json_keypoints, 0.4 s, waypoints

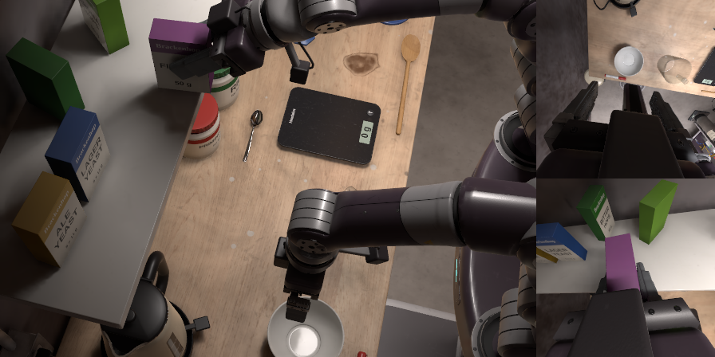R 619 -5 633, 78 9 -62, 12 -99 0, 39. L 395 190 409, 0 0 -100, 0 -100 0, 94. Camera 397 540 1397, 8 -45 -89, -97 -24 3
{"right": {"points": [525.6, -16.2, 707.6, 615.9, 23.9, 633.4, 622.7, -34.2, 633.5]}, "left": {"points": [395.6, 189.5, 529.0, 395.4, 132.5, 409.0, 395.4, 246.5, 409.0]}}

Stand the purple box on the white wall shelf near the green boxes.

{"right": {"points": [552.8, -13.0, 688.4, 643.9, 25.5, 615.1, 650.4, -29.1, 615.1]}, "left": {"points": [395.1, 189.5, 529.2, 395.0, 132.5, 409.2, 395.0, 246.5, 409.2]}}
